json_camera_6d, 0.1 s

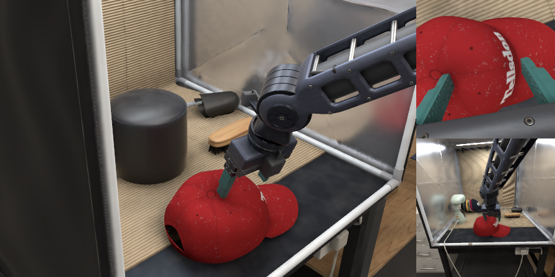R 65 78 952, -24 62 75, 82 -28 50, 84. Camera 646, 2 -86 -51
{"arm": {"position": [0.065, 0.078, 0.952], "rotation": [-0.516, -0.731, 0.446, 0.823, -0.279, 0.495], "gripper": 0.084}}

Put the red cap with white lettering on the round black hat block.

{"arm": {"position": [0.063, 0.086, 0.961], "rotation": [-0.515, -0.732, 0.447, 0.824, -0.278, 0.494], "gripper": 0.044}}
